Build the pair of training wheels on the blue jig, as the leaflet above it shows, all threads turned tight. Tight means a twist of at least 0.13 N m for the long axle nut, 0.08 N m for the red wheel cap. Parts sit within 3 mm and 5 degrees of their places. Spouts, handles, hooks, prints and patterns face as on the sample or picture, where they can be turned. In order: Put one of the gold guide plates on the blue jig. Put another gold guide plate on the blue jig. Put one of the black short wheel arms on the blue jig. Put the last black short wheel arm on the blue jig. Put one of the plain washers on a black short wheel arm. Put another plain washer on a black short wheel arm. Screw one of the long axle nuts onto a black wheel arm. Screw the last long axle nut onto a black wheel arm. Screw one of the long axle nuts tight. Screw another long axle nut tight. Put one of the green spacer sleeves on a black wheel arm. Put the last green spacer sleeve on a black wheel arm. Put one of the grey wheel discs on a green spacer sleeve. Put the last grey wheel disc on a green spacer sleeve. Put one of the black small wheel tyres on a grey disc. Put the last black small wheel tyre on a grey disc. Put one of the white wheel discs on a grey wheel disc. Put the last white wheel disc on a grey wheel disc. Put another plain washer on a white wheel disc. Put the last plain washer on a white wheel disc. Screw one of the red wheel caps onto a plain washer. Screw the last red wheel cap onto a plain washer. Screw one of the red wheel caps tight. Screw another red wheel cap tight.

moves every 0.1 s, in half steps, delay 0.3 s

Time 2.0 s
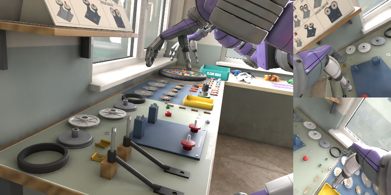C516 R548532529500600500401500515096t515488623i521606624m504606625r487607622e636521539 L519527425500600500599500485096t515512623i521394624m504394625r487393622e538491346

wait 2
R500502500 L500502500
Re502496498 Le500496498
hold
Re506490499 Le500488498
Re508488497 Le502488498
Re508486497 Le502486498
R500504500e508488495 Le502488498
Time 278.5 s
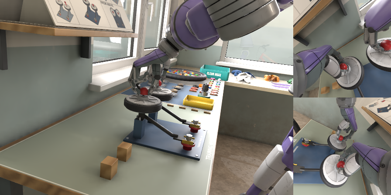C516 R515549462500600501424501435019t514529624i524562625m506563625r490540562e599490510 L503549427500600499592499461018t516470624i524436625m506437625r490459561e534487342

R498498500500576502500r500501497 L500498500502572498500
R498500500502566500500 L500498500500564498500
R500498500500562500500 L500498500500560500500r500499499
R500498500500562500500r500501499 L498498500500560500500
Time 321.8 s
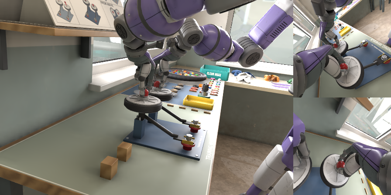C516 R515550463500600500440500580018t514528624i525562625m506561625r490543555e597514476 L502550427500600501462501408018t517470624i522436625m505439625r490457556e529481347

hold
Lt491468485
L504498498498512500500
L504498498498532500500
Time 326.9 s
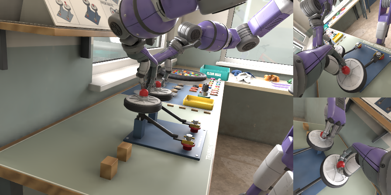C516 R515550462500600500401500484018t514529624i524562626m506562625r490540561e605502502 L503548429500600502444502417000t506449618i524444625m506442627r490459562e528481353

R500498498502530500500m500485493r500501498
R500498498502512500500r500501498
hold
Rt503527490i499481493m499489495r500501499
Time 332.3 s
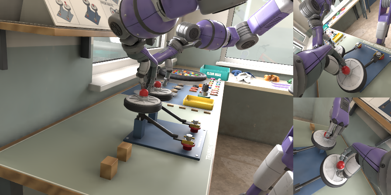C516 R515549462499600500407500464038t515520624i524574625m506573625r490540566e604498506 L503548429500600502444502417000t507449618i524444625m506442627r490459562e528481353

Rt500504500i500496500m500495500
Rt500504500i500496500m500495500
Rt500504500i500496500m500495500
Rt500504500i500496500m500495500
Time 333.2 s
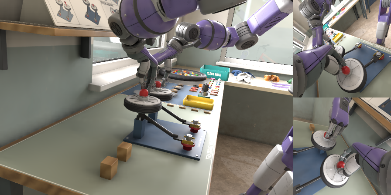C516 R515550462500600500406500465024t515526624i524564625m506565625r490540566e604498505 L503548429500600502444502417000t507449618i524444625m506442627r490459562e528481353

R500500500500522500500t502523493i498491496m500489496r500500497
R500500498502540500500t502524492i498488496m499488495r500500497
R498498500502548500500i498489497m499487495r500500497
R498498500500552500500t505526490i498488496m499485494r500500497
R500500500500552500500t506530488i498487495m499484493r500500497
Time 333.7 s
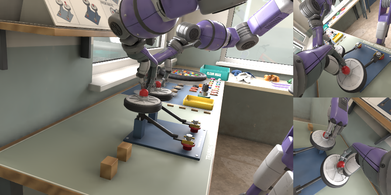C516 R515550462500600499404500472019t515529624i524563625m507564625r490540564e604500505 L503548429500600502444502417000t506449618i524444625m506442627r490459562e528481353

R500500500502548500500t507533486i497486495m499482492r500500497e493522469
R500498500502530500500r500501497
R498498500500512500500t509532487
Rr500501498
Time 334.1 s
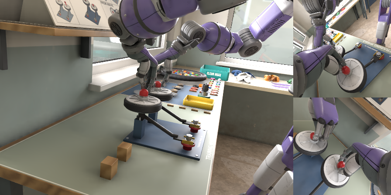C516 R515550462500600499401500513018t511530624i524561624m506564625r490540560e605507496 L503548429500600502444502417000t507449618i524444625m506442627r490459562e528481353

hold
R500500500502504498500t511532486r500501499
R500500500500524498500
R500500500500542500500
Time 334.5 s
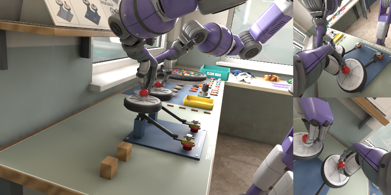C516 R515550462500600499402500522018t511530624i524561625m506564625r490541557e604508495 L503548429500600502444502417000t506449618i524444625m506442627r490459562e528481353

R500500500500534500500
Rt515532486m499481491r500501500
R500498502502504498500
hold
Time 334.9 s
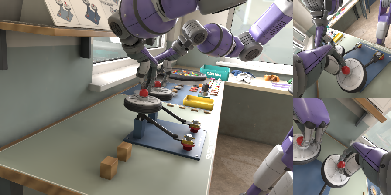C516 R515550462499600499408500540017t508531623i524560625m506565625r490542556e603510490 L503548429500600502444502417000t506449618i524444625m506442627r490459562e528481353

Rt518532486
Rt514525491i498490496m500485494 Li499502500m500507497
Rt505509498i499497499m500495498 Lt507516506i500495501m500499499r500500501
Rt500499500i500501500m500501500 Lt506531507i502482502m500484500r500500503
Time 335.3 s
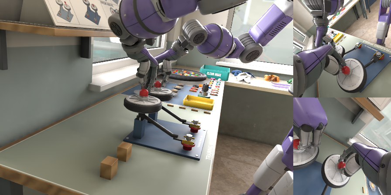C516 R515550462500600500410500543016t508531623i524560625m505564625r490543556e603510490 L503548429500600502444502417000t507449618i524444625m507442627r490459562e528481353

Rt500499500i499501500m500501500 Lt507540507i501475501m500481499r500500504
R500498502t501498500i499502500m500502500 Lt508544506i499478499m500478498
R500486500t501498500i499502500m500502500 L498502482t511545504
R502468500500498500500t501494500i500505500m500506500r500499501 L501478490t509524499i499495499
R511444507498490500500t505489500i500512500m500510500r500499505 L503446484500492500500t502503500e493468463
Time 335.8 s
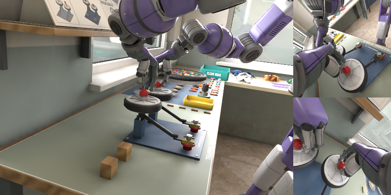C516 R515550462500600500410500543022t507528623i525563625m505566625r490543556e603510490 L503548428500600501445501417041t509477624i525421626m507423626r490460566e528481352

R523434516498480498500t506486501i500516500m501515500r500499505 L509434471498484500500t499494500
R536440527500472500500t505487501i499515500m501514500r500499505 L513440445498476500500t498492501
R547454534500468500500m501507500r500499505 L516456425500470498500
R551468537500466500500t502496500r500499504 L519470415500468498500
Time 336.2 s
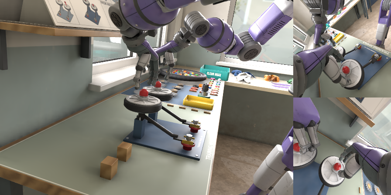C516 R517539464500600500407500537044t512518624i524575625m505577625r490542560e603507495 L503539424499600500450500414064t516495624i523416625m507416625r490459566e527475344

R551478539500466500500r500499503e559456565 L520482413500468498500
R551488541500466498500 L520496413500468498500
R551494543498466498500 L518506413500470500500
R553502543498468500500 L515514421500474500500
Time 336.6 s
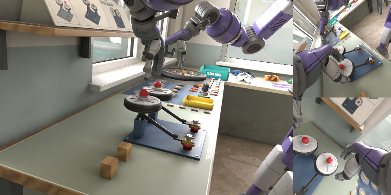C516 R527531471499600500401499516059t514510624i523584625m506584625r490541565e611502505 L507532409500600500468500405060t515491624i523416625m507416625r490459566e532471327

R556510545500468500500 L514518433500482498500
R555516543500472500500 L510518451500488498500
R549520542500476500500 L505514468
R537520531500484498500 L501510484500498500500
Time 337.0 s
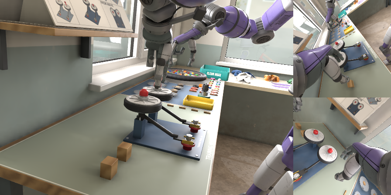C516 R538531480500600500400500491059t515510624i523584625m506584625r490540566e626491518 L511533391500600500489500401060t515491624i523416625m507416625r490459566e544466309

R526518520500492498500
R511510509
hold
R500500502500500500500
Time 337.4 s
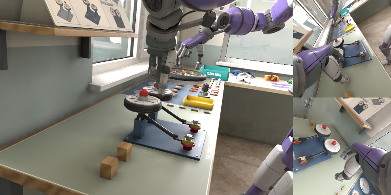C516 R548535488500600500403500475059t515510624i523584625m506584625r490540566e639478524 L512536385500600501494501400060t515491624i523416625m507416625r490459566e548465304

hold
hold
hold
hold
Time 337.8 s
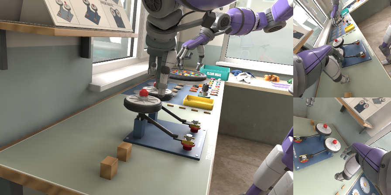C516 R548535489500600500403500475059t515510624i523584625m506584625r490540566e640478524 L512536385500600501493501400060t515491624i523416625m507416625r490459566e548465304

R500502500
L500502502
hold
hold
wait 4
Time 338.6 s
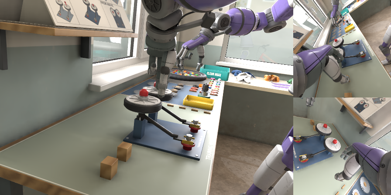C516 R548536489500600500403500475059t515510624i523584625m506584625r490540566e640478524 L512536385500600501493501400060t515491624i523416625m507416625r490459566e548465304

hold
hold
hold
hold
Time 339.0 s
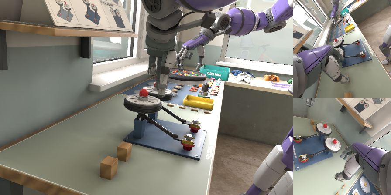C516 R548536489500600500403500475059t515510624i523584625m506584625r490540566e640478524 L512536385500600501493501400060t515491624i523416625m507416625r490459566e548465304

hold
hold
hold
hold
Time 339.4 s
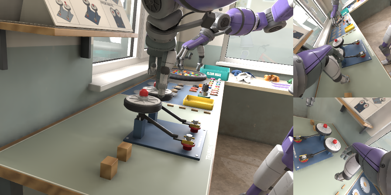C516 R548536489500600500403500475059t515510624i523584625m506584625r490540566e640478524 L512536385500600501493501400060t515491624i523416625m507416625r490459566e548465304

done
